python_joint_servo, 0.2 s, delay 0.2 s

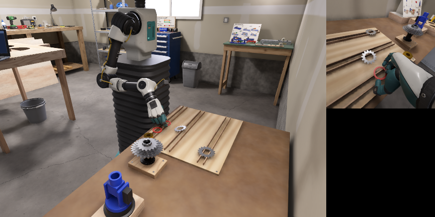R joints -20 14 118 -11 -58 76, 377 -318 800, 36 26 -90, 59 -81 0, 30, tips 16 16 107, 16 78 108, 6 44 74, -10 40 66, -21 39 60. Torso joints 359. Base. Camera 801 -1041 1300, -47 76 -44, 85 52 0
arm.servo_j([-0.347, 0.251, 2.065, -0.192, -1.018, 1.320])
arm.gripper.move(0.030)
arm.move_thumb(0.016, 0.016, 0.107)
arm.move_index(0.016, 0.078, 0.108)
arm.move_middle(0.006, 0.044, 0.074)
arm.move_ring(-0.010, 0.040, 0.066)
arm.move_little(-0.021, 0.039, 0.060)
torso.move(0.359)
base.move(0.000, 0.000, 0.000)

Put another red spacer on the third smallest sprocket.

arm.servo_j([-0.348, 0.251, 2.064, -0.193, -1.015, 1.320])
arm.gripper.move(0.023)
arm.move_thumb(0.016, 0.021, 0.106)
arm.move_index(0.016, 0.073, 0.108)
arm.move_little(-0.021, 0.039, 0.059)
